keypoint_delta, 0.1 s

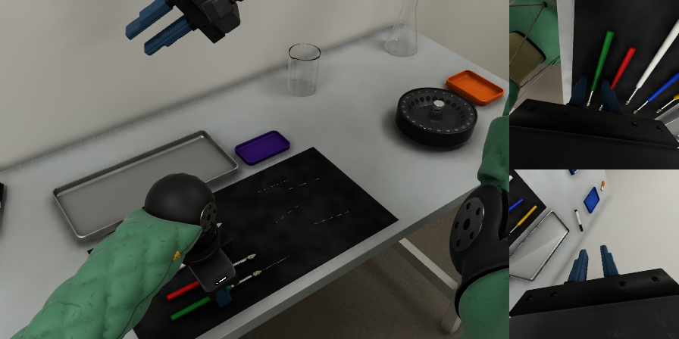R -146 371 663, -81 59 -3, -58 -80 -19, 24. L -52 703 493, 17 98 11, -55 0 84, 27. Camera 722, 0 68 74, 100 -1 0

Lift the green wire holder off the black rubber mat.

R500500500500501501500501500 L500501500500500501500500501
